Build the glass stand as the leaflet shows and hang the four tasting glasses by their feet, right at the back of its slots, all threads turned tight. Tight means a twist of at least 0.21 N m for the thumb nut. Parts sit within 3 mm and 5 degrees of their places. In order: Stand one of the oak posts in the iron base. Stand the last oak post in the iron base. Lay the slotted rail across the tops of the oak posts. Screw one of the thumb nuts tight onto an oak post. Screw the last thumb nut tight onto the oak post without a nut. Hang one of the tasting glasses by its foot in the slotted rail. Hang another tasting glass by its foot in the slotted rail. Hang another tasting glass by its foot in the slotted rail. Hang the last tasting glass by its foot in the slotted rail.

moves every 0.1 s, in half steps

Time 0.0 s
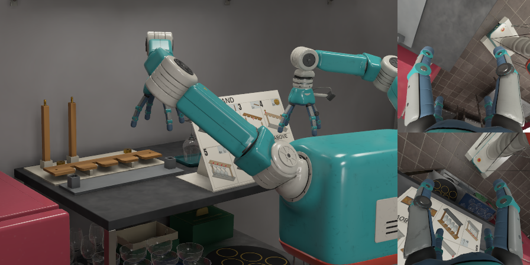C514 R580613754499600500412499453126t500427623i572500623m500572623r428500623e650571764 L473600703499600499588501547126t500573623i573500623m500427623r427500623e483561634

R501498499 L501498499
R501494499 L501494499
R500484497e494508508 L500484497e487506501
R500470497e493506513 L502470496e482502501
R500462497e493494510 L500462497e482490501
R503452497e493482507 L503452497e487480504
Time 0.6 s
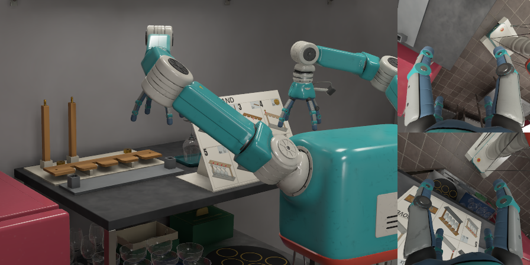C514 R580607754500600500412499453126t500427623i572500623m500572623r428500623e649571766 L473595703499600499588501547126t500573623i573500623m500427623r427500623e481561634

R501444499501500501500e491476503 L503444497e489476505
R500446497e493474501 L500446497e491472505
R500450497e493472501 L499450499e493470504
R500450497e494470500 L501452499e496468504
R501456499e494470500 L501456499e496470501
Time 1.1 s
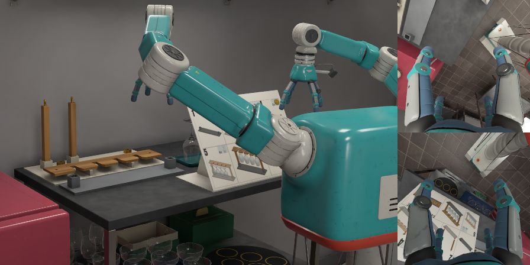C514 R580594754499600500411499453126t500427623i572500623m500572623r428500623e647564766 L473581703499600499588501547126t500573623i573500623m500427623r427500623e479553636

R501458499e496470501 L501458499e494470503
R501456499e496468501 L501456499e494468503
R500452500e494466500 L501452499e496466504
R499454499e494468500 L501454499e496468504
R500454497e494468500 L500454500e496470504
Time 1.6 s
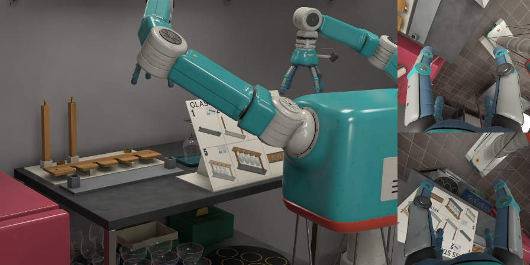C514 R580582754499600500412499453126t500427623i572500623m500572623r428500623e646555766 L473569703499600500588501547126t500573623i573500623m500427623r427500623e477544637

R501454499e494470500 L499456499e496470504
R501458499e496472501 L501458499e496472504
R501460499e496472501 L501460499e494474503
R501460499e493472501 L501460499e493474504
R501464499e494476503 L500464497e491476503
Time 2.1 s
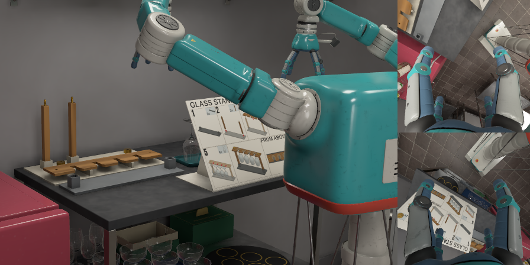C514 R580571754499600500411499454126t500427623i572500623m500572623r428500623e645547767 L473558703499600499588501547126t500573623i573500623m500427623r427500623e476536638

R500474497e494484503 L501474499e491484503
R500486497e494498503 L501486499e493498504
Re496506501 Le496506504
hold
R501494499
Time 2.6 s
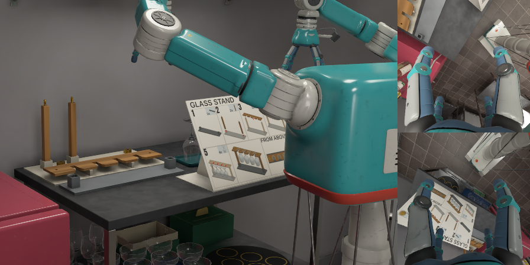C514 R580568754499600500411499454126t500427623i572500623m500572623r428500623e644546767 L473556703499600499588501547126t500573623i573500623m500427623r427500623e474535639

hold
hold
L500496497 B500500503
B500500510
B500500521
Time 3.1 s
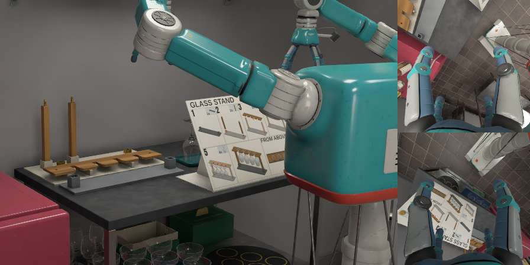C514 R579568754499600500412499453126t500427623i572500623m500572623r428500623e643546768 L473555703499600499588501547126t500573623i573500623m500427623r427500623e475535638

B500501531
R500496494 L500496494 B501502539
B501503546
B501504553
R497498500 L499498498 B501506560
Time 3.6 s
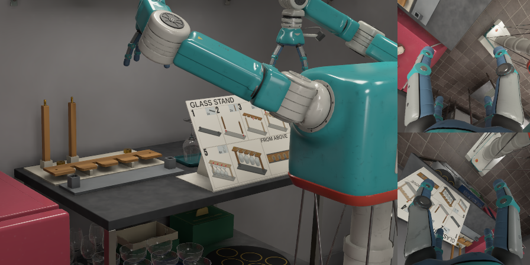C514 R568568750499600500419499442126t500427623i572500623m500572623r428500623e627546772 L469555685499600499581501559126t500573623i573500623m500427623r427500623e480535619

R499498498500498500500 B501508565
R499498498 L501498497 B500510568
B501513572
B501515577
B501518576
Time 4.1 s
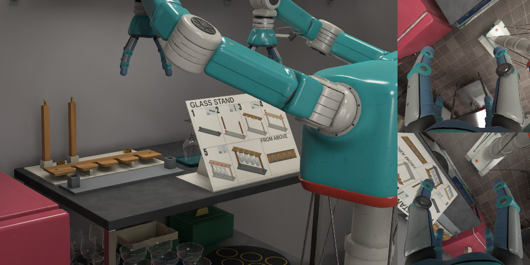C514 R543568736499600500440499420126t500427623i572500623m500572623r428500623e595546775 L468555644499600499560501580126t500573623i573500623m500427623r427500623e497535587

R500496500 L500498500 B502521575
L502496499500498500500 B503523579
B504526573
B504529570
B505531568
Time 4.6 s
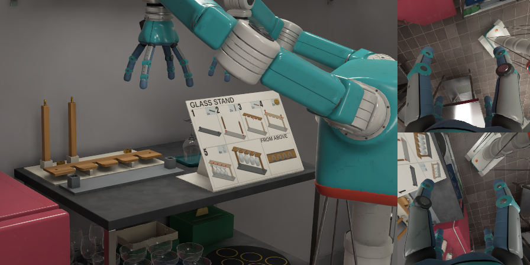C514 R524568715499600499466499406126t500427623i572500623m500572623r428500623e562546767 L479555605500600499533501594126t500573623i573500623m500427623r427500623e524535559

B506534558
B506536548
L498498502 B505538538
L499496504500502500500 B505540529
B504542524
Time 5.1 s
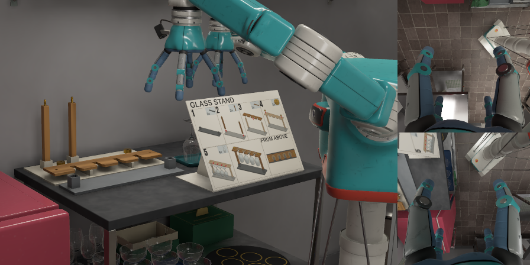C514 R512568697500600499487499401126t500427623i572500623m500572623r428500623e536546756 L492555580500600499512501599126t500573623i573500623m500427623r427500623e548535544

B503543513
B502544507
R505496503500502500500 B501545506
L506496500
hold
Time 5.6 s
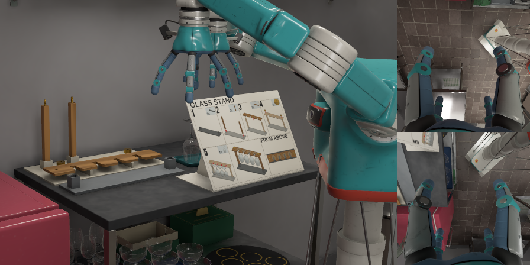C514 R509568692500600499493499400126t500427623i572500623m500572623r428500623e532546753 L496555574500600499507501600126t500573623i573500623m500427623r427500623e551535542

hold
hold
hold
hold
hold
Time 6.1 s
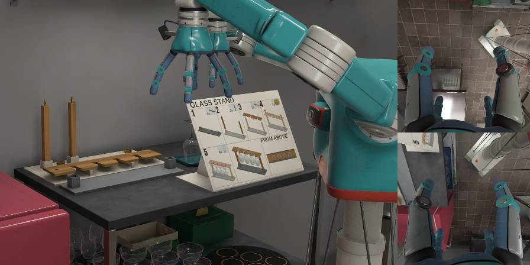C514 R509568692500600499492499400126t500427623i572500623m500572623r428500623e532546753 L495555575500600499507501600126t500573623i573500623m500427623r427500623e551535542

hold
B500500500
B504500504
B513500513
B523501522
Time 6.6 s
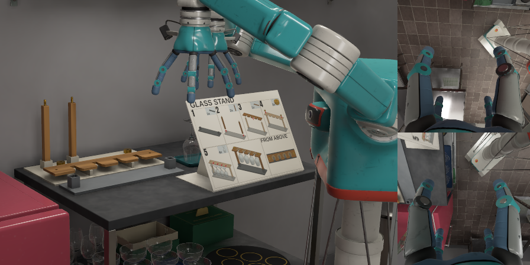C514 R507567689499600499496499400126t500427623i572500623m500572623r428500623e526546751 L497555571500600499503501600126t500573623i573500623m500427623r427500623e553535540

B533501520
L494502500 B543501528
B551501538
R500498496 B557503545
B562504548
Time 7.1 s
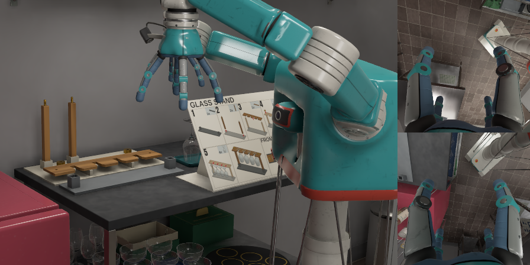C514 R479568672500600499512499401126t500427623i572500623m500572623r428500623e490546736 L490555554500600499487501599126t500573623i573500623m500427623r427500623e550535533

L499498497 B566505549
B568506548
B567507547
B565509543
B561510537
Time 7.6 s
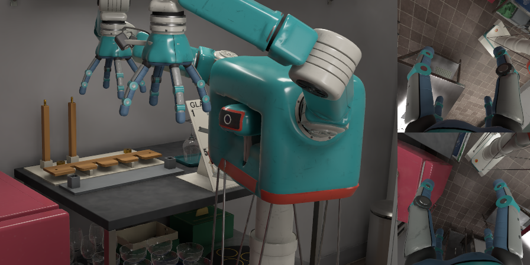C514 R445568639500600499537499407126t500427623i572500623m500572623r428500623e439546704 L485555527500600499463501593126t500573623i573500623m500427623r427500623e549535522

B555511531
B548512524
B539513516
R505496506 L506496503 B529514506
B518515496
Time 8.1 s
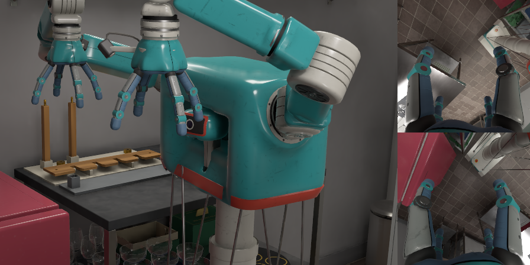C514 R426568613500600500551500414126t500427623i572500623m500572623r428500623e410546676 L483556509501600499448501585126t500573623i573500623m500427623r427500623e547535515

L505494506 B507516486
hold
hold
hold
hold
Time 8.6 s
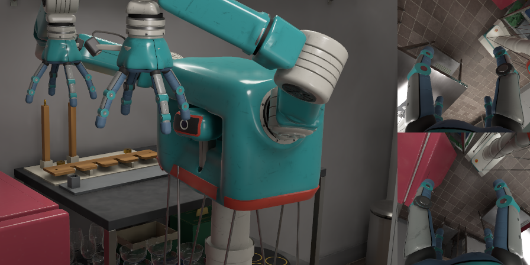C514 R423568615500600499549499413126t500427623i572500623m500572623r428500623e408546678 L477555509501600499450501587126t500573623i573500623m500427623r427500623e542535513

hold
hold
hold
R503496500
hold
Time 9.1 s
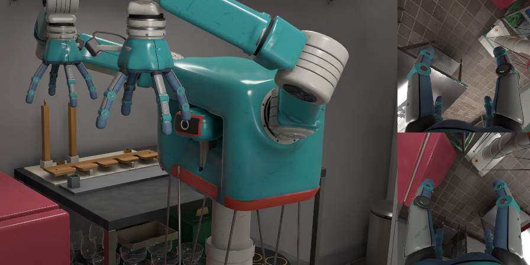C514 R423568615500600499549499413126t500427623i572500623m500572623r428500623e409546678 L477555509501600499450501587126t500573623i573500623m500427623r427500623e542535513

R501498501t500502500i498500500m500498500r502500500 B500500500
R498500515t500511500i489500500m500489500r511500500e495496518
R492504534500502500500t500512500i488500500m500488500r512500500e490486541
R487506560500512500500t500511499i489500499m500489499r511500499e487476573
R484510584500520500500t500507499i490500499m500490499r510500499e491464601
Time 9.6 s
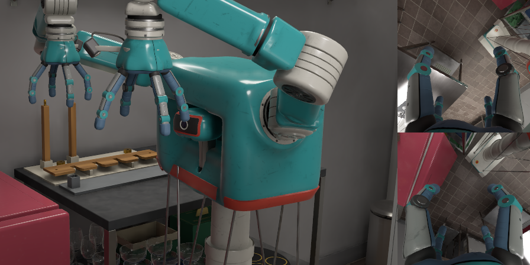C514 R421569621500600499546500411108t500439623i561500624m500561624r439500624e407543687 L477555509501600499450501587126t500573623i573500623m500427623r427500623e541535513

R477514601500526500500t500506500i489500500m500489500r511500500e498458622
R472516610501532499500t500505500i488500500m500488500r512500500e502478629
R472516616500536497500t500505500i488500500m500488500r512500500e507500625
R473518617500538500500t500506500i488500500m500488500r512500500
R473516617500540500500t500508500i488500500m500488500r512500500
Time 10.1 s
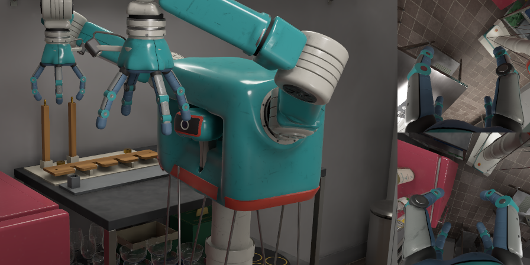C514 R414574651500600499517499402084t500448623i545500623m500545623r455500623e408539721 L477555509501600499450501587126t500573623i573500623m500427623r427500623e542535513

R473516617500544500500t500509500i488500500m500488500r512500500
R472516616501544499500t500509500i488500500m500488500r512500500
R472516616501546499500t500509500i488500500m500488500r512500500
R473516615500546500500t500512500i493500500m500493500r507500500
R473516615501546501500t500512500i495500500m500495500r505500500
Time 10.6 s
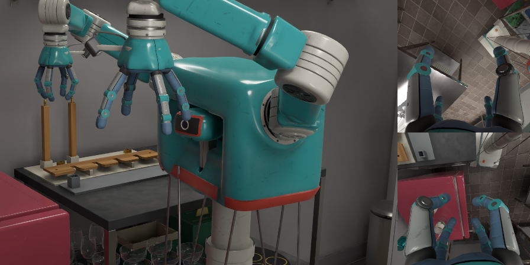C514 R407579679500600499480499402057t500460623i530500623m500530623r470500623e422542751 L477555509501600499450501587126t500573623i573500623m500427623r427500623e542535513

R472516616503544500500t500512500i496500500m500496500r504500500
R470516617501544499500t500502500i495500499m500495499r505500499
R469516616500542500500t500510497i481500493m500481493r519500493
R472518616500540500500t500504500i499500500m500499500r501500500
R473518615501538501500t500511497i488500495m500488495r512500495
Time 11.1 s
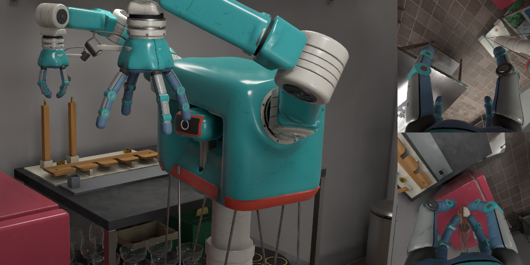C514 R399584710500600499442499418031t500473622i518500621m500518621r482500621e443542769 L477555509501600499450501587126t500573623i573500623m500427623r427500623e542535513

R472516616501534501500t500500501i508500503m500508503r492500503
R471516614500530500500t500499501
R469518616500526500500
R472518616501516501500e528502510
R472518616
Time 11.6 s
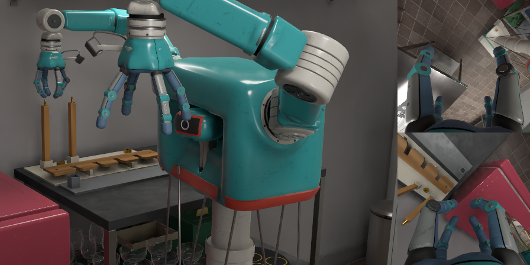C514 R391589742500600499422500438034t500476623i523500623m500523623r477500623e457541774 L478555509501600499450501587126t500573623i573500623m500427623r427500623e542535513

R471516614
R470516617
R471518614
R471518612
R474516603501500499500
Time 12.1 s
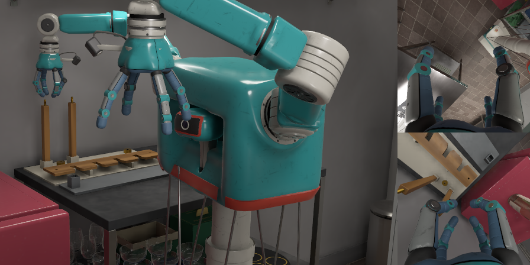C514 R383595776500600499421499439035t500476623i524500623m500524623r476500623e455541774 L478555509500600499450501587126t500573623i573500623m500427623r427500623e542535513

R477512592
R481510575
R485508561
R489504547
R492502534
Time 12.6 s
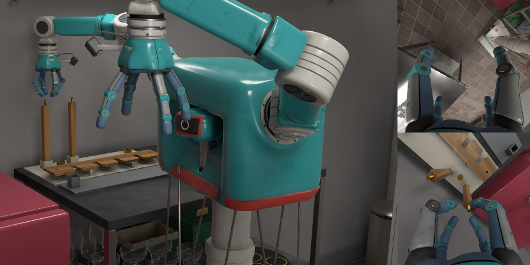C514 R378598795500600499421500439035t500476623i524500623m500524623r476500623e446545772 L478555509500600499450501587126t500573623i573500623m500427623r427500623e542535513

R497500518
R501498507501500501500
hold
hold
R500498500
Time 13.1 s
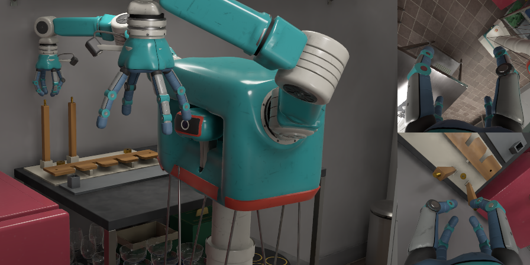C514 R378598798500600500421500439035t500476623i524500623m500524623r476500623e445545771 L478555509501600499450501587126t500573623i573500623m500427623r427500623e542535513

hold
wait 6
R499504493t500502499i497500499m500497499r503500499
R495512483t500508497i488500495m500488495r512500495
R494520476500496500500t500504499i495500498m500495498r505500498
R495526473499494499500t500510496i486500494m500486494r514500494
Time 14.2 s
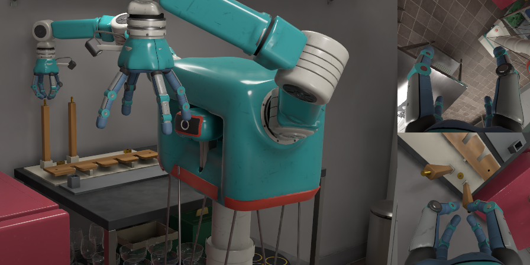C514 R376601794500600500422500438023t500481621i517500620m500517620r483500620e445545771 L478555509501600499450501587126t500573623i573500623m500427623r427500623e542535513

R497534481t500496502i505500503m500505503r495500503
R498538491t500496502
R500538497
R501534499
R501526501
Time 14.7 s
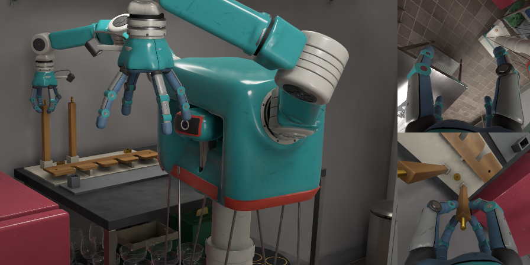C514 R376612792501600500423500437030t500478623i521500623m500521623r479500623e444546771 L478555509501600499450501587126t500573623i573500623m500427623r427500623e542535513

R501516501
R501508501
hold
hold
Rt500504500i496500500m500496500r504500500
Rt500512500i489500500m500489500r511500500
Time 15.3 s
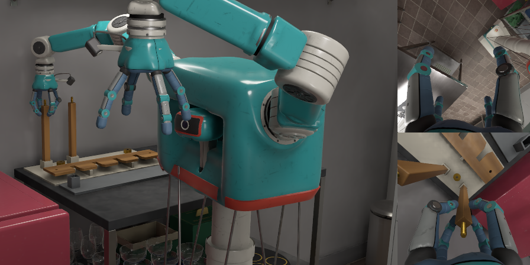C514 R376614792500600500423500436030t500478623i521500623m500521623r479500623e443547771 L478555509501600499450501587126t500573623i573500623m500427623r427500623e542535513

Rt500505498i491500497m500491497r509500497
Rt500502500i497500500m500497500r503500500
Rt500502499i497500499m500497499r503500499
Rt500511496i485500493m500485493r515500493
Rt500519490i474500484m500474484r526500484
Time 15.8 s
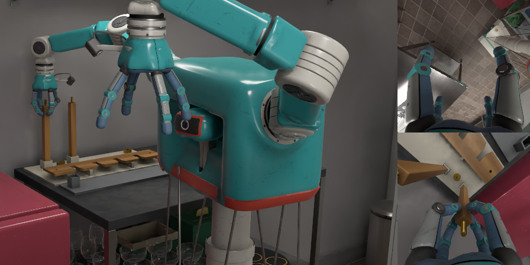C514 R376614792500600500423500436016t500485623i515500623m500515623r485500623e443547771 L478555509501600499450501587126t500573623i573500623m500427623r427500623e542535513

Rt500522486i470500478m500469478r531500478
Rt500521487
Ri471500479m500471479r529500479
hold
hold
